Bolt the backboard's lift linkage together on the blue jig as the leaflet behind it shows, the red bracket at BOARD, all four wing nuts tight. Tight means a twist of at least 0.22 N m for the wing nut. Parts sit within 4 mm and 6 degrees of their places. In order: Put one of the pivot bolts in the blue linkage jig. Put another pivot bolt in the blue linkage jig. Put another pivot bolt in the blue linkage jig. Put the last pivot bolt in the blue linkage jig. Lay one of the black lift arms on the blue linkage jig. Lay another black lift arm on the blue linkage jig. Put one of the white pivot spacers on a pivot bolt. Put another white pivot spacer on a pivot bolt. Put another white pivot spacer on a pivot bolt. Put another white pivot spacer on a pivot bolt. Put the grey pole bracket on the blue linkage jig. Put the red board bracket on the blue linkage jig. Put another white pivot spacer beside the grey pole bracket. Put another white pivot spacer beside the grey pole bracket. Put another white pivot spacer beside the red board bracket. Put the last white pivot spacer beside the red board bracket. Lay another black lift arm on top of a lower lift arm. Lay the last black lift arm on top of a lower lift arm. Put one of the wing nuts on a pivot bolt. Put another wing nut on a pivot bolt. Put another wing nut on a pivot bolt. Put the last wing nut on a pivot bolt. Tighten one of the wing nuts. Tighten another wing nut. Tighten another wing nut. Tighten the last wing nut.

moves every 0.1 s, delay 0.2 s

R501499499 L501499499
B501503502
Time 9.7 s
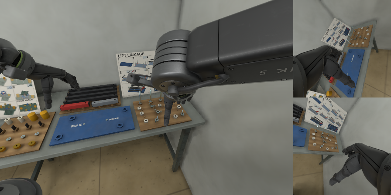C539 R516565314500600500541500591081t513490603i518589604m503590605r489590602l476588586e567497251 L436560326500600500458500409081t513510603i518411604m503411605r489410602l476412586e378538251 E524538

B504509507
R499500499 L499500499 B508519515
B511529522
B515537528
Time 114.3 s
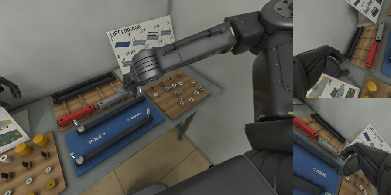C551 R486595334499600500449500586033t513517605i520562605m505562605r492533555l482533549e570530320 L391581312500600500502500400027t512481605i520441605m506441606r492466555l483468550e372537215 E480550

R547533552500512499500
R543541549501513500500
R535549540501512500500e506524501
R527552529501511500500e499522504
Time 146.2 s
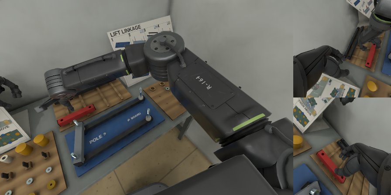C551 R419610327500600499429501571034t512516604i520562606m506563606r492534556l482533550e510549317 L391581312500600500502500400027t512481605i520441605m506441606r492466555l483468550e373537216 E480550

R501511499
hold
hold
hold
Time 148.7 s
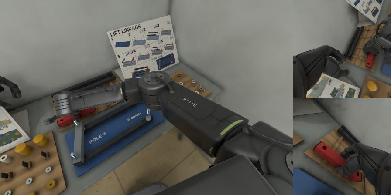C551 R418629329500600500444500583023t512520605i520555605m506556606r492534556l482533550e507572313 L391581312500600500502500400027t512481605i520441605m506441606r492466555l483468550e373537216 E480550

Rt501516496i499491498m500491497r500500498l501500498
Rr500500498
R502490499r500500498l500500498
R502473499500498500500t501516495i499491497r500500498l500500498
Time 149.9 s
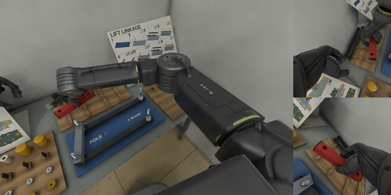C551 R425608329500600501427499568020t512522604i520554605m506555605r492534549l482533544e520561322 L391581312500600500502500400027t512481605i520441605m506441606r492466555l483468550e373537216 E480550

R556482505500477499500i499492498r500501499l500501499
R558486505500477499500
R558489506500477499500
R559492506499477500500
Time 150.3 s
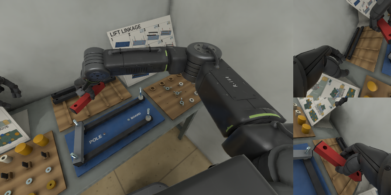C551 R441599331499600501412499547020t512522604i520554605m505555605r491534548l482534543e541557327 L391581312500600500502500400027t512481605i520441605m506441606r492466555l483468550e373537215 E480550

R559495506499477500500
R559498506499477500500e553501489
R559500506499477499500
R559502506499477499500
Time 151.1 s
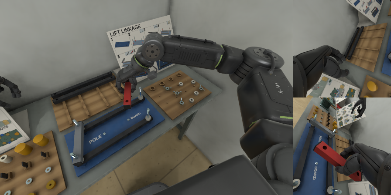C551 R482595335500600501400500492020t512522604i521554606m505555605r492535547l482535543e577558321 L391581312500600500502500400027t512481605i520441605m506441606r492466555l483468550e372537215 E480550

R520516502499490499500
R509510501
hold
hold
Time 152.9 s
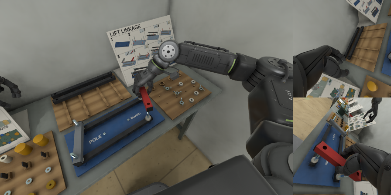C551 R495603337500600500404500472020t512522604i521554606m505555605r492535547l482535543e585562316 L391581312500600500502500400027t512481605i520441605m506441606r492466555l483468550e372537215 E480550

R501508499
R500507499
R500505499
hold
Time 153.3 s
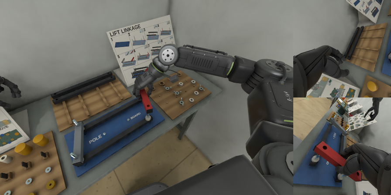C551 R495606337499600499404499472020t512522604i521554606m505555605r492535547l482535543e585564316 L391581312500600500502500400027t512481605i520441605m506441606r492466555l483468550e372537215 E480550

R501500499
hold
hold
R501511499
R501524499e499508499
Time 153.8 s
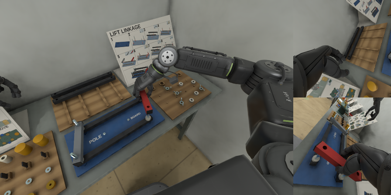C551 R495607337499600499404499472020t512522604i521554606m505555605r492535547l482535543e585564316 L391581312500600500502500400027t512481605i520441605m506441606r492466555l483468550e372537215 E480550

R500532499e498510499
R501531499e498510499
R501525499e498510499
R501518499e498506500
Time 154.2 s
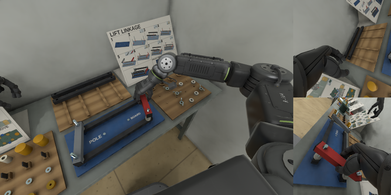C551 R495615337499600499404499472020t512522604i521554606m505555605r492535547l482535543e585567315 L391581312500600500502500400027t512481605i520441605m506441606r492466555l483468550e372537215 E480550

R500510499e499504500
hold
hold
hold
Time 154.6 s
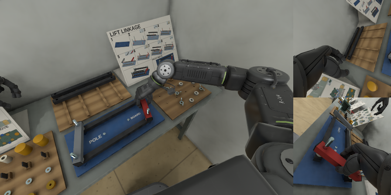C551 R495621337499600499404499472020t512522604i521554606m505555605r492535547l482535543e584569315 L391581312500600500502500400027t512481605i520441605m506441606r492466555l483468550e372537215 E480550

Rt501513497i498493498m500495498r500501500
R501499499t500504499i499498499m500498499
R501498499t500499500i500501500m500501500r500499500
R501495499t500499500i501501500m500501500r500499500
R501479499t500498500i501502500m500502500
R506463501500502500500t500498500i500502500m500502500
R526463506500507500500t500495500i500507500m500506500r500500501l500500501
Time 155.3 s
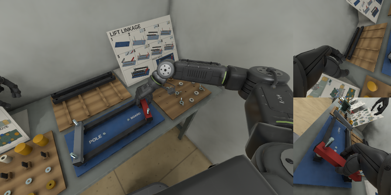C551 R496620337499600499404499472024t512520604i520556606m505556606r492535547l482535543e584569315 L391581312500600500502500400027t512481605i520441605m506441606r492466555l483468550e372537215 E480550

R549474512500512500500t500497500i499505500l500499503
R567488516500516500500r500499505
R575498518500517500500r500499504l501499505
R576505519500518500500l500500503e541487461
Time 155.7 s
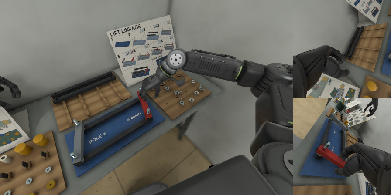C551 R506609339499600500402499481033t512516604i520562606m505562606r492535548l482534544e591564312 L391581312500600500502500400027t512481605i520441605m506441606r492466555l483468550e373537215 E480550

R576510519500518499500r500500502l500500503e535487462
R575513519500518499500t501501500r500500502
R574517518500517499500
R568522517500516499500r500500502
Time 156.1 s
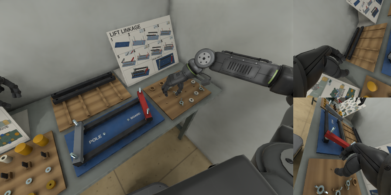C551 R531612346499600500400499502034t512516604i520562606m505562606r492534553l482534548e606560299 L391581312500600500502500400027t512481605i520441605m506441606r492466555l483468550e372537216 E480550

R559525514500515499500r500500502l500500501
R542526510500512499500
R525524506501508499500l501499501
R511516502
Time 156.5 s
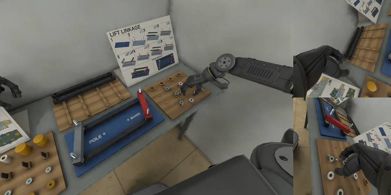C551 R551618351499600500402499519033t513517604i520562606m505562606r492534555l482534549e613558289 L391581312500600500502500400027t512481605i520441605m506441606r492466555l483468550e372537216 E480550

R504508500
R501502499
hold
hold
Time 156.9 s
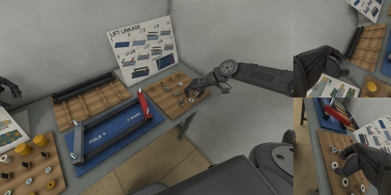C551 R557625353499600500403499526033t513517604i520562606m505562606r492534556l482533550e613558287 L391581312500600500502500400027t512481605i520441605m506441606r492466555l483468550e372537216 E480550

hold
R500505499
R500510499
R500514499
R500514499
R500512499
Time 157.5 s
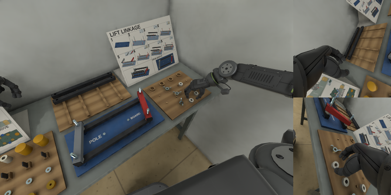C551 R557626353500600500403500525033t513517604i520562606m505562606r492534556l482533550e613559288 L391581312500600500502500400027t512481605i520441605m506441606r492466555l483468550e372537216 E480550

R500510499
R500506499
R500503499
hold
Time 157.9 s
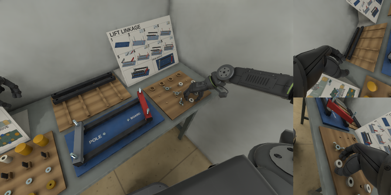C551 R557631353500600500403500525033t513517604i520562606m505562606r492534556l482533550e613560288 L391581312500600500502500400027t512481605i520441605m506441606r492466555l483468550e372537216 E480550

hold
R500500499t500503500i500496500m500497500
R500501499t500505500i500494500m500494500
hold
Rt500504500i500494500m500494500
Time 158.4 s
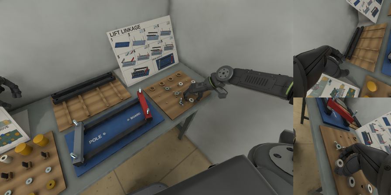C551 R557632353500600500403499525030t513518604i520560606m505561606r492534556l482533550e612560289 L391581312500600500502500400027t512481605i520441605m506441606r492466555l483468550e372537216 E480550

Rt500505500i500494500m500494500
Ri500494500m500494500
Rt500505500i500493500m500494500
Rt500500499i500493499m500499499
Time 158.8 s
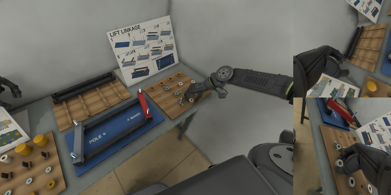C551 R557632353500600500403500525020t513521605i520554606m505554606r492534556l482533550e612560289 L391581312500600500502500400027t512481605i520441605m506441606r492466555l483468550e372537216 E480550

Rt500505499i500497499m500498499
Rt501510498i499496498m500496498r500500498l500500499
Rt501514497i499495498m500494498l500500498
Rr500500497
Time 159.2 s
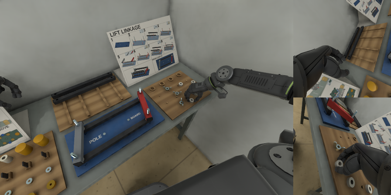C551 R557632353499600500403499526018t513521605i521551606m505552605r492534556l482533550e613560289 L391581312500600500502500400027t512481605i520441605m506441606r492466555l483468550e372537216 E480550

R497492498500501500500i499494498l501500498
R491475496500502500500r500500498l501500498
R477461491500503500500r500500498
R458457485500504500500
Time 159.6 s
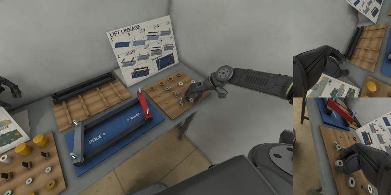C551 R557631353500600500403500526017t513522605i521551606m506552606r492534553l483533548e612560289 L391581312500600500502500400027t512481605i520441605m506441606r492466555l483468550e372537216 E480550

R443462479500505500500r500500498l500500498
R433468477500505500500
R430473475500505500500
R428476475500506501500t502512497r500500498l500501498e479506530
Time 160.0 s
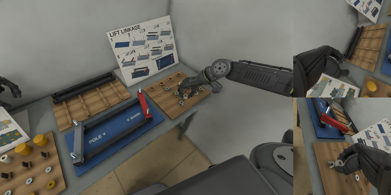C551 R543617348500600500405500531017t513522605i521551606m506552606r492533551l483533546e613558288 L391581312500600500502500400027t512481605i520441605m506441606r492466555l483468550e372537216 E480550

R427479474500506501500e474506535
R427481473500506501500e466508540
R426483473500506501500e457509544
R426485473500506501500r499501499l500501499e450510545
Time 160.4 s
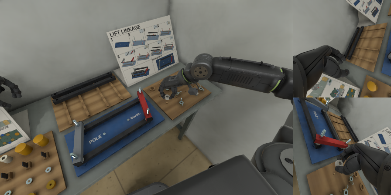C551 R518610340501600500407501537017t513522605i521551606m506552606r492533549l482534544e607560297 L391581312500600500502500400027t512481605i520441605m506441606r492466555l483468550e372537216 E480550

R426486474500506501500e441509545
R426487473500506501500e435509542
R426488473500505501500e428507538
R426489473500505501500r500501500e421506532
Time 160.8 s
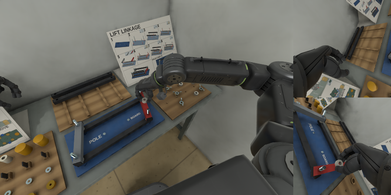C551 R493605331501600500410501543017t513522605i521551606m506552606r491534548l482535543e591563312 L391581312500600500502500400027t512481605i520441605m506441606r492466555l483468550e372537216 E480550

R426491473500506501500e420494527
R425492472500506501500e416479520
R426493472500506501500e417465513
R426494473500505501500e416466504
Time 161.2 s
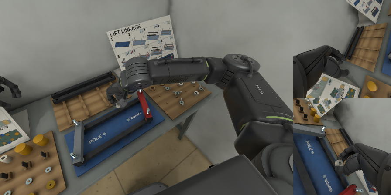C551 R471601324501600500412501548017t513522605i521551606m506552606r491535547l482535543e566564324 L391581312500600500502500400027t512481605i520441605m506441606r492466555l483468550e372537215 E480550

R429497474501505501500e419470495
R433499476501505501500t500512497r500501499e425478488
R446503480501504501500
R463509487500503501500
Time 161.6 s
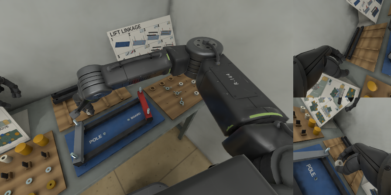C551 R445600315501600500415501553017t514522605i521551606m506552606r491535548l482535543e537553327 L391581312500600500502500400027t512481605i520441605m506441606r492466555l483468550e373537215 E480550

R480510493500502501500
hold
R499503499t501511498i499495499
Rt501509498i499496499m500495498
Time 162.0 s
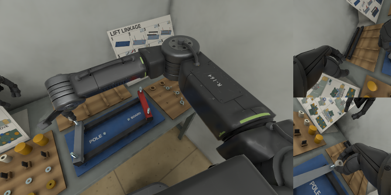C551 R430601309501600500418500557017t513522605i521551606m506552606r492536547l482535543e521551323 L391580312500600500502500400027t512481605i520441605m506441606r492466555l483468550e373536216 E480550

Rr500500501l500500501
hold
hold
hold
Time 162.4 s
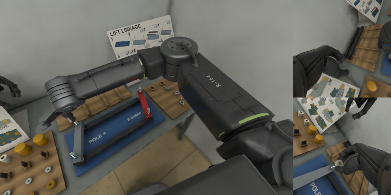C551 R429602309500600500418500557017t513522605i520551606m506552606r492536548l482535543e520551322 L391580312500600500502500400027t512481605i520441605m506441606r492466555l483468550e373537216 E480550

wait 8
R503502500
R503505499
R503507499
R502507499
R502506500
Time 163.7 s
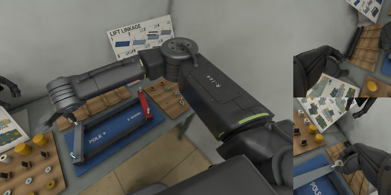C551 R430603309500600500418500557017t513522605i520551606m506552606r492536548l482535543e520552323 L391580312500600500502500400027t512481605i520441605m506441606r492466555l483468550e373536216 E480550

R502505500
hold
hold
R501500499
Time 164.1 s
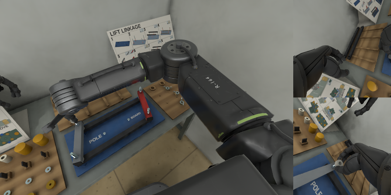C551 R430606309500600500418500557017t513522605i520551606m506552606r492536548l482535543e521553323 L391580312500600500502500400027t512481605i520441605m506441606r492466555l483468550e373536216 E480550

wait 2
R501511499
R501521499
R501524499
R501520500
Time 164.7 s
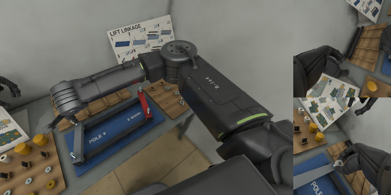C551 R430607309500600500418500557017t513522605i520551606m506552606r492536548l482535543e520554323 L391580312500600500502500400027t512481605i520441605m506441606r492466555l483468550e373537216 E480550

R502512499
hold
hold
hold
